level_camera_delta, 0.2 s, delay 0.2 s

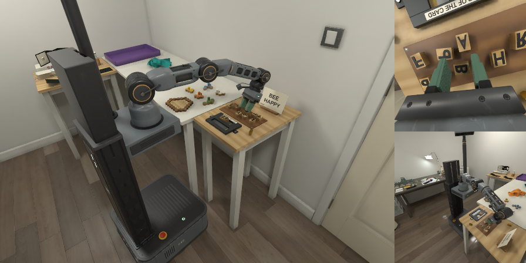R 241 646 1084, -41 88 -22, -46 0 89, 38. Base. Camera 702, -3 59 80, 100 5 0

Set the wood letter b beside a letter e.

R501518499500500501462 B500500500
